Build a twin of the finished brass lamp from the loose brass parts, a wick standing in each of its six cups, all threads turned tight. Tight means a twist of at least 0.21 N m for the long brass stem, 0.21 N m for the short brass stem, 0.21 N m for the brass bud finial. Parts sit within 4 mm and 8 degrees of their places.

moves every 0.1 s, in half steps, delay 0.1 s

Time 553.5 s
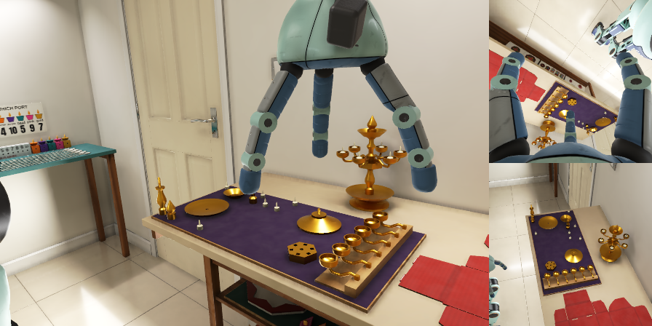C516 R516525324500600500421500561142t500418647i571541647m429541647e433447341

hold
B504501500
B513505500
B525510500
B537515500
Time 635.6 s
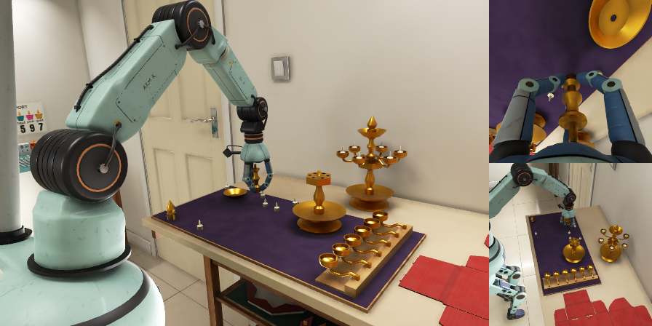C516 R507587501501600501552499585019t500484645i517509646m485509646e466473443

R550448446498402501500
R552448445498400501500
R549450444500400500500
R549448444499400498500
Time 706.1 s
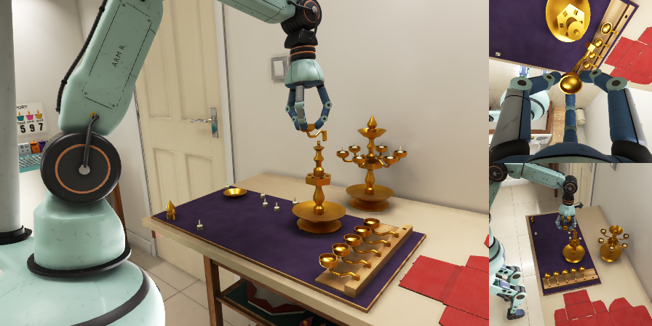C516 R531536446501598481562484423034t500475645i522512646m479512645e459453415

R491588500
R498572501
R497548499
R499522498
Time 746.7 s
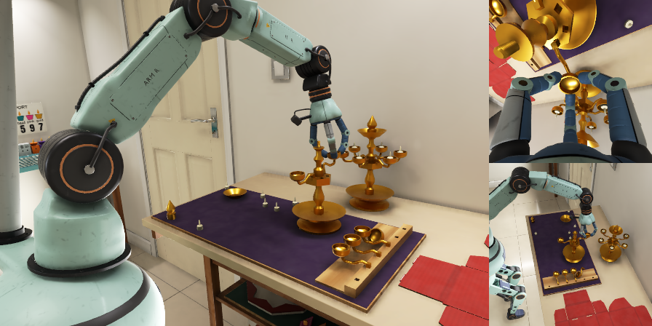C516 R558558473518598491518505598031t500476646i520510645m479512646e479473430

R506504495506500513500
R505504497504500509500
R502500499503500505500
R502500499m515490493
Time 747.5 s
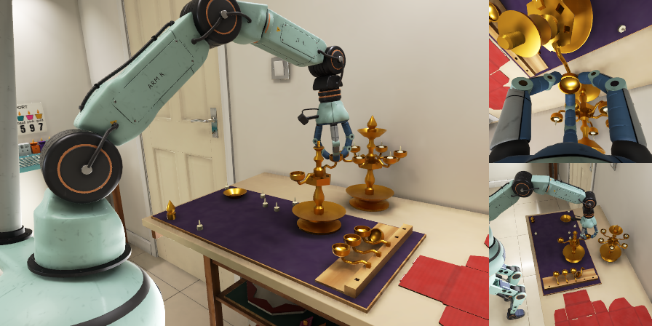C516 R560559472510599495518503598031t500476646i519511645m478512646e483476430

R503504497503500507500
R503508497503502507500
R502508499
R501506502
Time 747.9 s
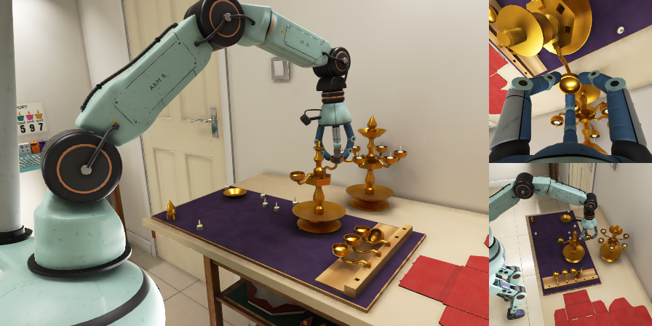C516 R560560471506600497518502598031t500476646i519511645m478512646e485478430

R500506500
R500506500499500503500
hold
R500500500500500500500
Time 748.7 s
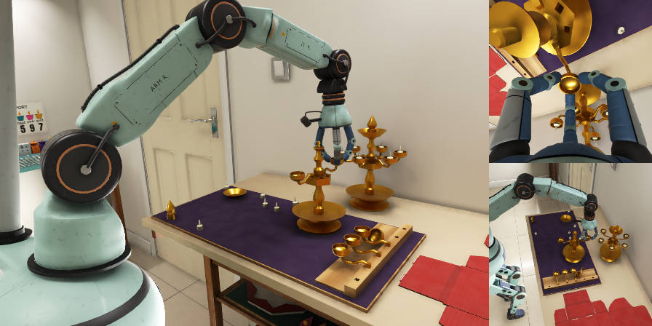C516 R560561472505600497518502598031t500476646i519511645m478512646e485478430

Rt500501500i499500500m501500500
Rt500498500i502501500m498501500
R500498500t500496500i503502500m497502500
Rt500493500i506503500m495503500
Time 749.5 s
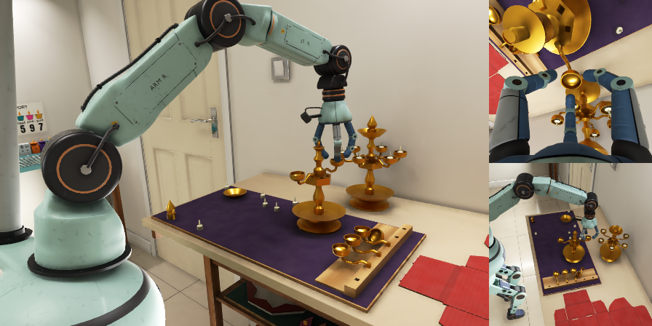C516 R560555471505600497518502598049t500468646i528516646m472516646e484476429

R487418438501516502500
R482418418503520501500
R481432407503522501500
R480480404501522502500
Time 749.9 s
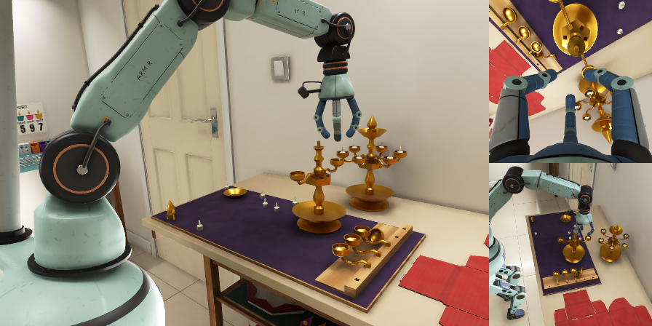C516 R556539454505600498532500595049t500468646i528516646m472516646e476464419

R480532404501522502500
R480566410502522504500
R481584416502524504500
R482592418499524503500
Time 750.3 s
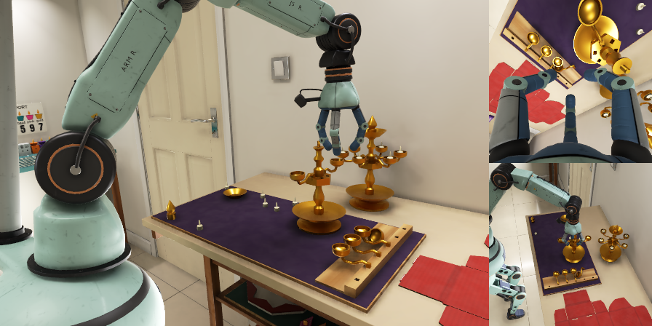C516 R552551434503600499548499588049t500468646i528516646m472516646e472459411

R481590421498522501500
R481590421501522502500
R481588421501522502500
R483588426500520500500
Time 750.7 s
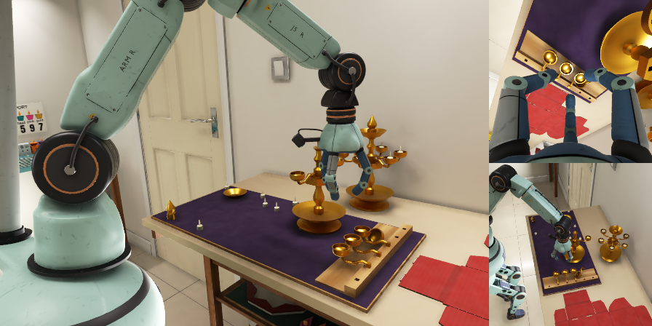C516 R547571416501600500562500578049t500468646i528516646m472516646e476460407

R485582439500518500500
R492566464
R497550484
R498528496
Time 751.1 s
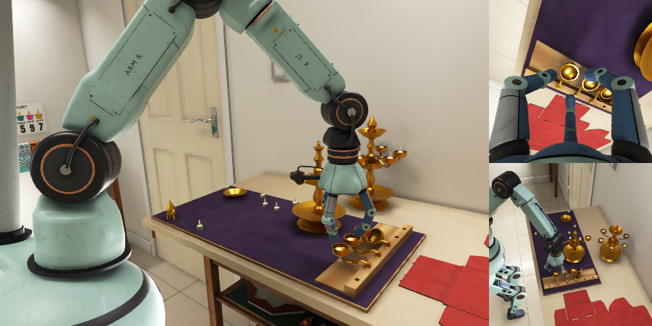C516 R546587407501600500568500573049t500468646i528516646m472516646e483465405

hold
R498498501500500500500
R500498500
hold
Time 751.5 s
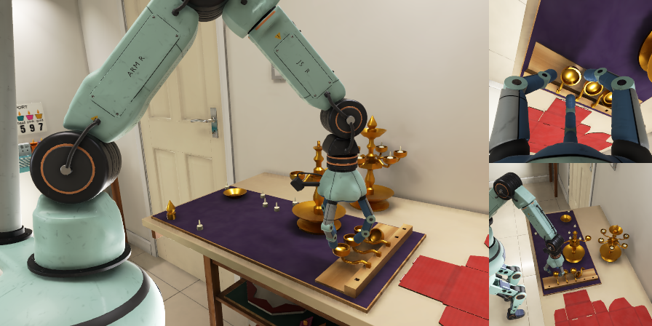C516 R545588407501600500568500573049t500468646i528516646m472516646e483465405

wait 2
R500514500
R500530500500502500500
R500532500
R500526500
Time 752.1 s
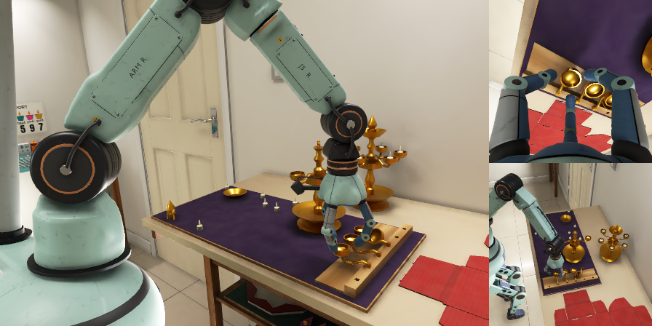C516 R545592407500600500569500572049t500468646i528516646m472516646e486467405

R500514500
hold
hold
Rt500505500i496498500m505497500
Rt500511500i491495500m510494500
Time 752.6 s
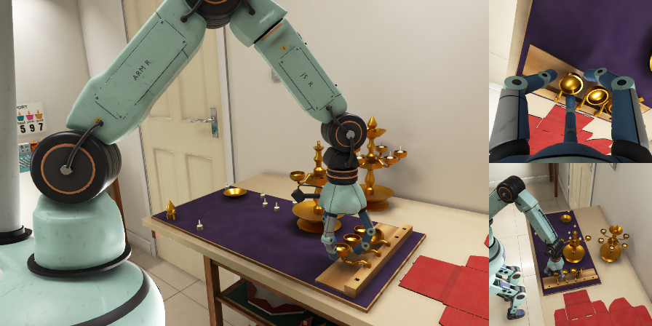C516 R546594407501600500569500572049t500468646i528516646m472516646e487468405

Rt500511500i491495500m510494500
Rt500501500i498499500m502499500
Rt500504498i493496497m507496497
Rt500510495i487492493m513492493
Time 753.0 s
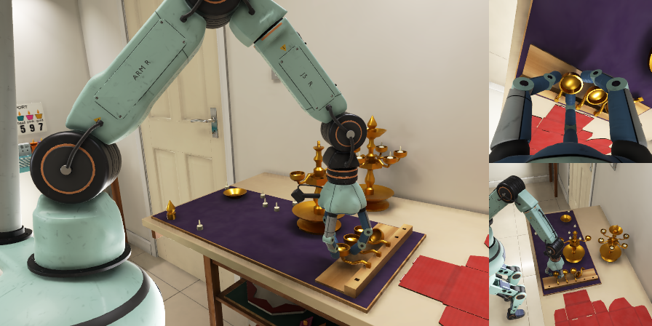C516 R546594407501600500569500572035t500475646i522513646m478513647e487468405

Rt500512495i485491493m515491492
Rm515492493
hold
Rm514493493
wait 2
R498492501
R498486501
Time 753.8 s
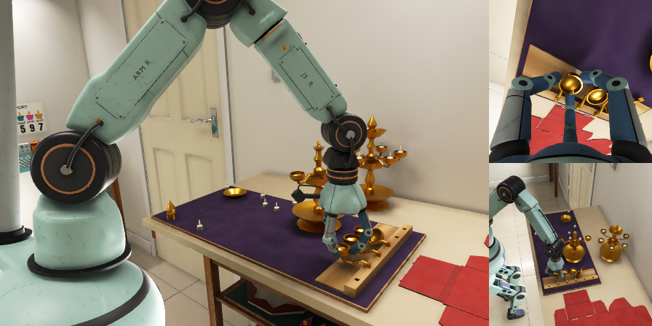C516 R546594407501600500569500572033t500476646i522512646m479511646e486468405

R500478500
R501468502
R500454504
R497444508
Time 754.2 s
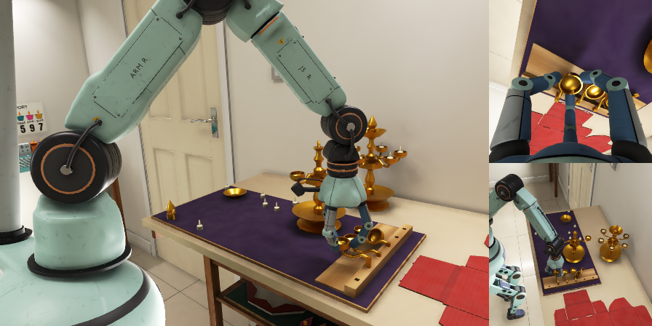C516 R545588408501600500569500572033t500476646i522512646m479511646e482465405

R490430527501494502500
R484418547505486502500
R478414563508484503500
R476414571508484503500
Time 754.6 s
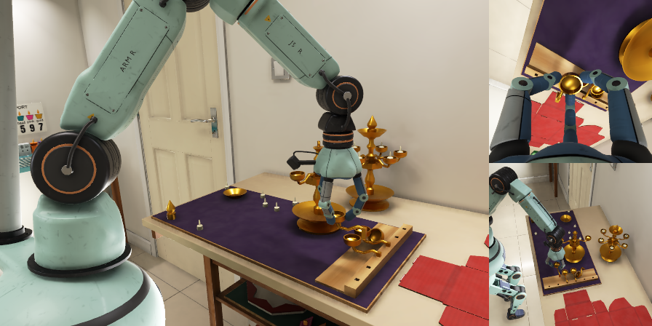C516 R543572415500600502564498577033t500476646i522512646m479511645e472458406

R476414573508484503500
R475414574508482503500
R472420577508482503500i486491493m514494494
R471428580510484502500
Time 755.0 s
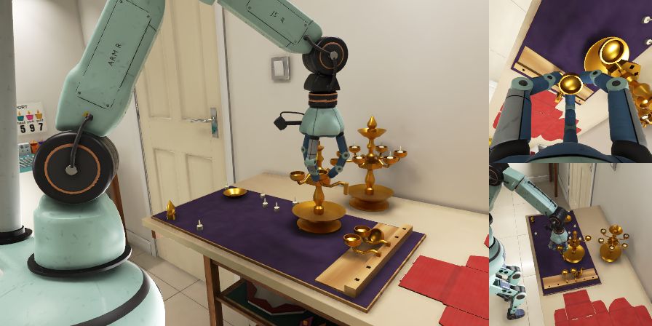C516 R537553431498600508554495584032t500476646i522512646m479511645e462453408

R473430583510484502500
R472428586510482502500
R470434587510484502500i485493493m512492494
R470446587510484502500
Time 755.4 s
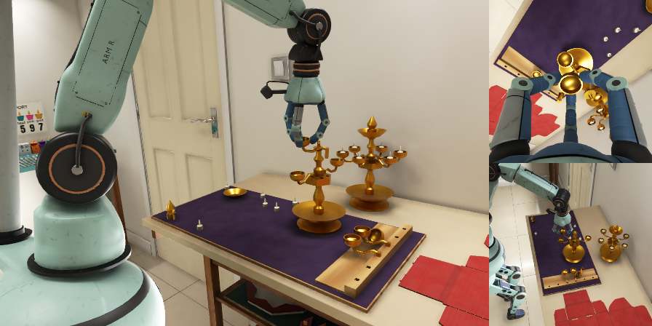C516 R530538450496599514543490590032t500476646i522511646m480513645e456451410

R476496571507486501500
R482552548507490501500
R491582524
R496588506
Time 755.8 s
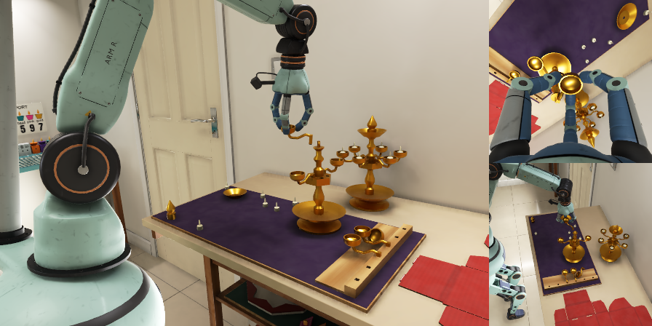C516 R525541464493598518535486593032t500476646i522512645m479512646e458453413

R498572501
R500548500
R499526498
hold
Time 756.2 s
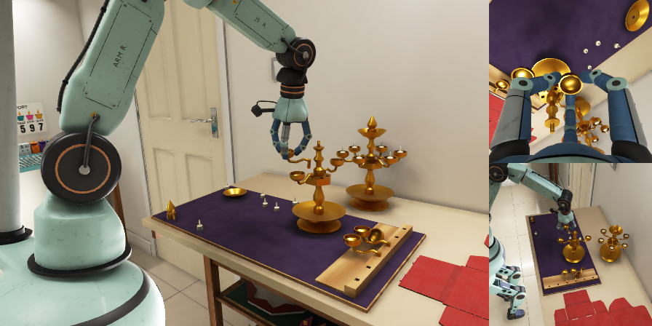C516 R525555464493598518535485593032t500476646i522512645m479512646e462455415

hold
hold
hold
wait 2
R500500500498504501500
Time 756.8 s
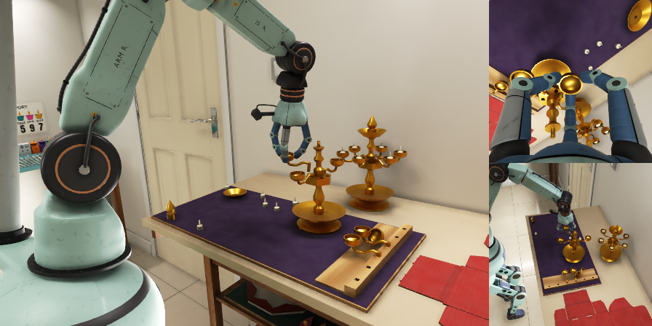C516 R525555464493598518535485593032t500476646i522512645m479512646e462455415

R500506500496508502500
R500510500496508500500
R500508500m512492494
R498506496
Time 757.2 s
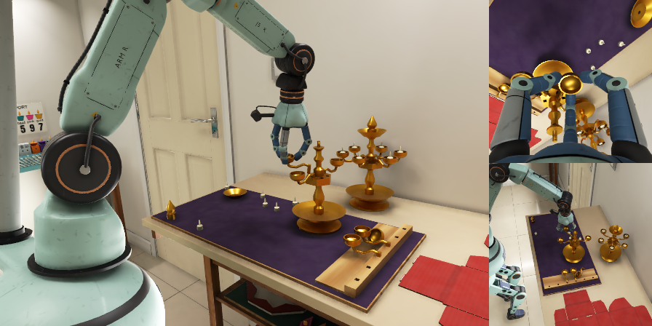C516 R525557464494598516539487591032t500476646i522512645m479512646e462455416

R497506493
R497504495498500501500
R503504501494500501500
R503506507487500500500
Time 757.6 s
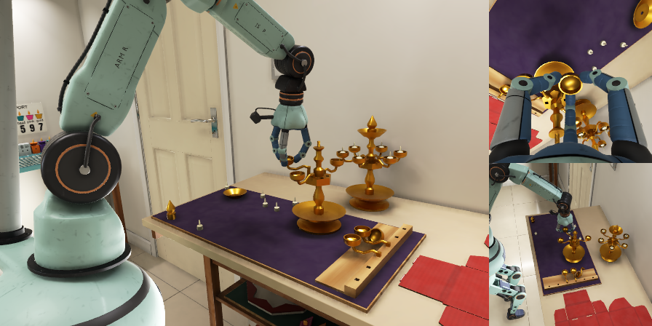C516 R525558463494599514539489591032t500476646i522512645m479512645e463456416

R502508508484500499500
R499506507486500498500
R498504505490500498500
hold
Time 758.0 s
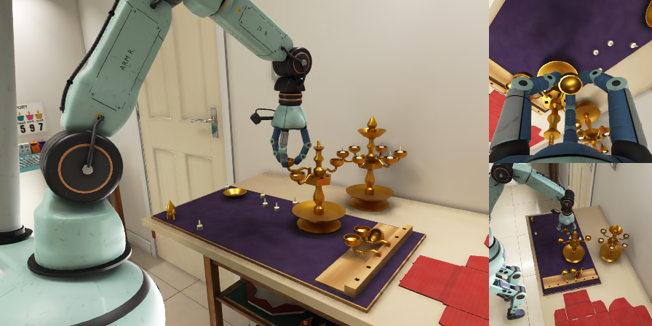C516 R525559464495600504539498592032t500476646i521512645m479512645e464458420

R501500502498500501500
hold
hold
hold
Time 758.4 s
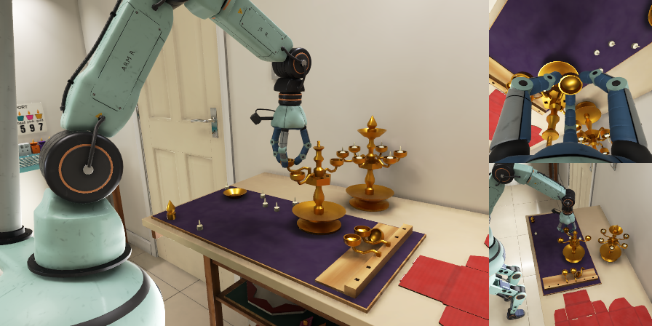C516 R525559465494600503539499592032t500476646i521512645m479512645e464458420

R498500501498500501500
R499504503494502501500
R499506503494502501500
R498508501
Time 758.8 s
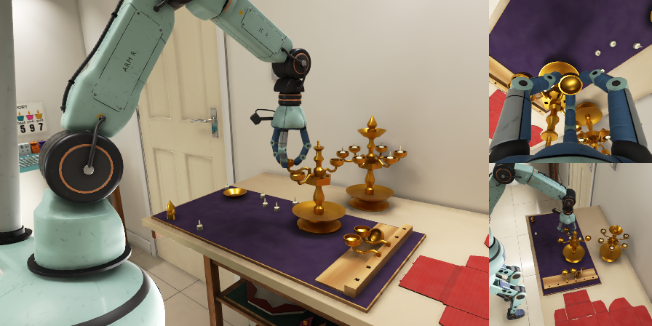C516 R525560465494600500540502592032t500476646i521512645m479512645e465459421

R497508499t500512495i486493494m512491495
R497508499
R498506501
R498504501499500498500
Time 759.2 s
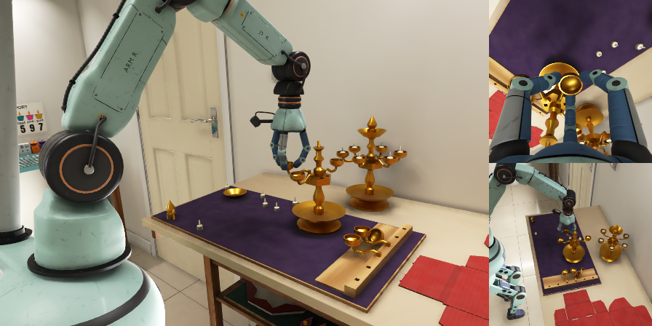C516 R525562465494600500540502592032t500476646i521512645m479512646e466459422

hold
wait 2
Rt500506497i493496497m506495497
Rt500499500i499500500m501500500
R500500500501502502500t500498500i502501500m498501500
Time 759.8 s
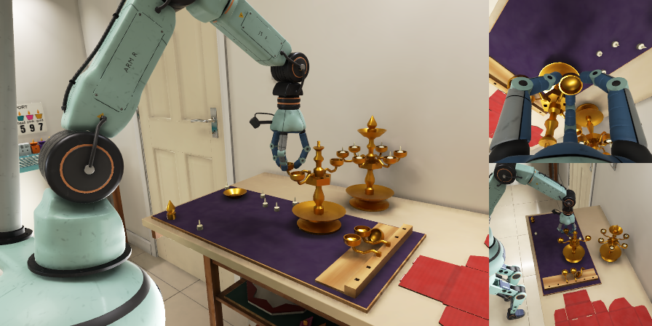C516 R525562465495600500540502592034t500475646i522512646m478512646e465459422

R500498500t500496500i503502500m497502500
Rt500494500i506503500m494503500
R500494500t500494500i506504500
R500474500t500496501i504502501
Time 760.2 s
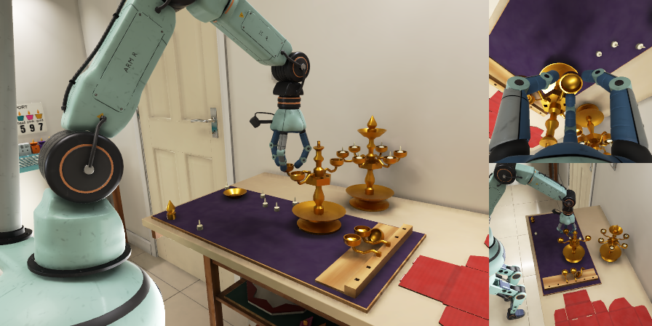C516 R525561465494600500541502591046t500469646i527515646m473515646e465459421

R502450499
R508424488499502498500m499501500
R517408475499506498500
R529416453499512498500
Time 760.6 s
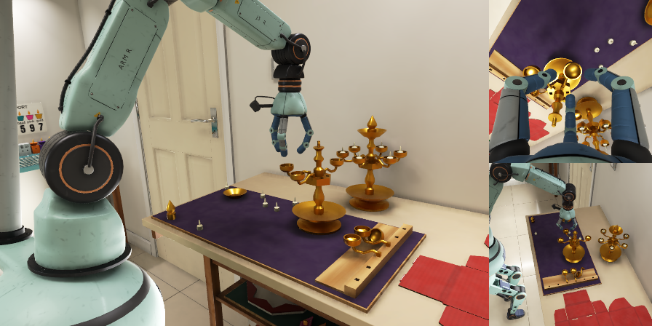C516 R526546462496600500543502590050t500467647i529516647m471516646e461455417

R541442437497514499500
R548498427497514499500
R547554425499514498500
R545580426499514498500
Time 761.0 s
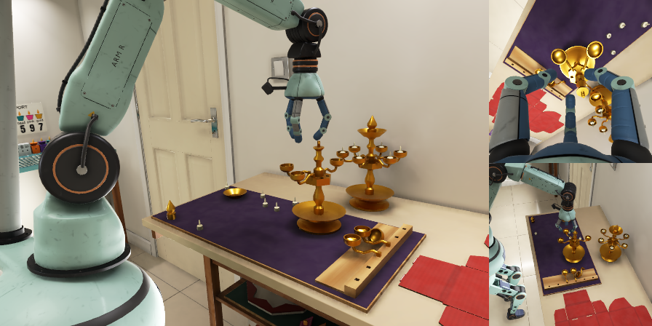C516 R536544447496600500552502585050t500467647i529516647m471517646e464455413

R542582430498514496500
R541584432498514496500
R541586432498514496500
R541586432498514496500
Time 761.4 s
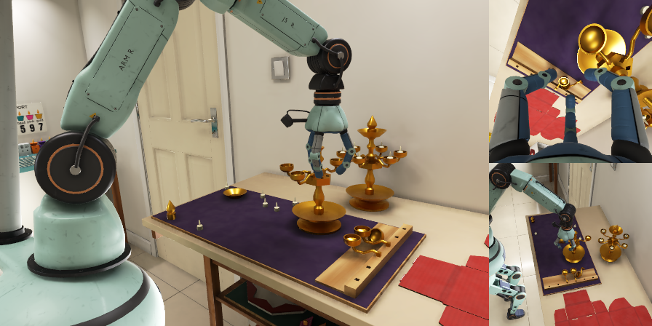C516 R546563432498600500561501579050t500467647i529516647m471517646e473460411

R540584433500514496500
R537580441500512496500
R529576453498510496500
R518564472
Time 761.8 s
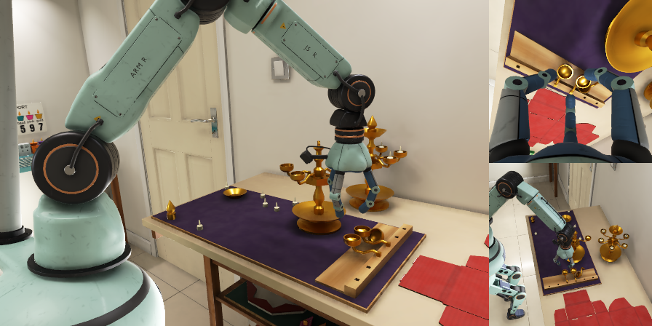C516 R554581419500600500568500573050t500467647i529516647m471517646e485468409

R506546489499502498500
R501524497
hold
hold
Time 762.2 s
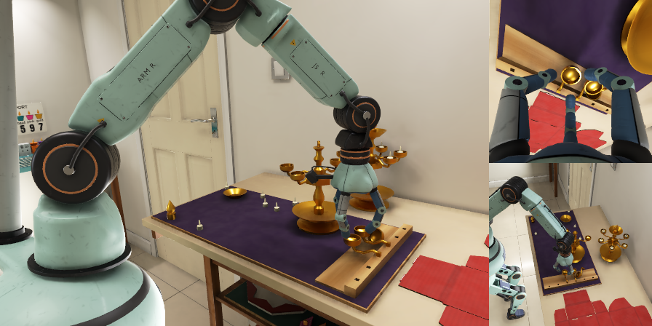C516 R555587417500600500569500573050t500467647i529516647m471517646e488470409

hold
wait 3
R498516501
R498532501
R498534501
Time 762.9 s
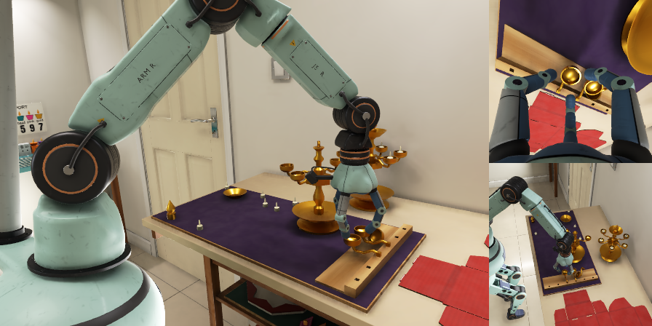C516 R554590417500600500569500573050t500467647i529516647m471517646e489472409

R500526500
R500516500
hold
hold
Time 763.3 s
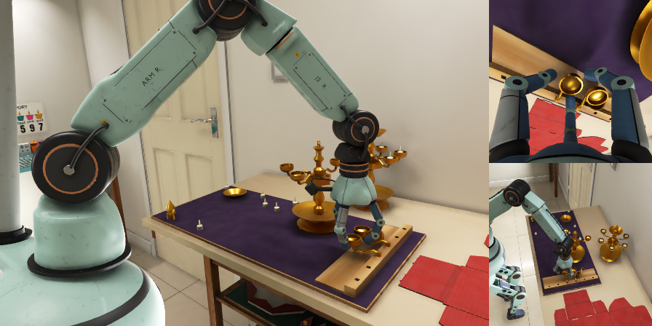C516 R555594417500600500569500573050t500467647i529516647m471517646e491474410

hold
Rt500512500i489494500m510494500
hold
Rt500508500i490495500m510494500
Rt500503498i495497497m505497498
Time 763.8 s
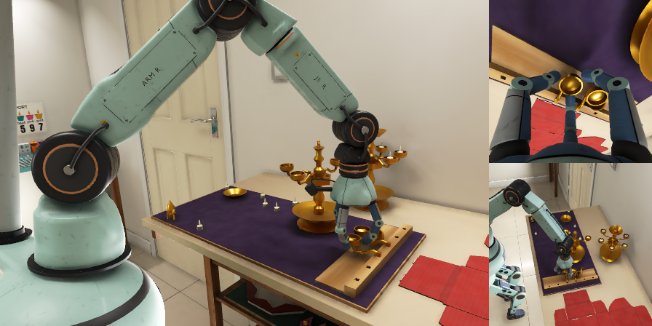C516 R554594417501600500569500573035t500476647i522512648m477513647e491474409

Rt500508496i489494494m511494495
Rt500513494i483491491m517491491
Ri484492492m516491492
hold
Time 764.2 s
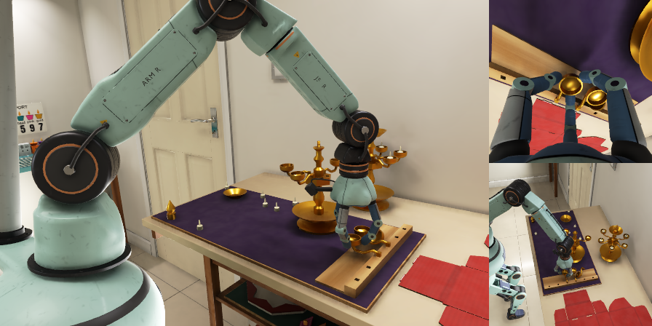C516 R555594417501600500569500573032t500477646i521511646m478512646e491474409

hold
R500492500
R500484500
R500476500
R501468502
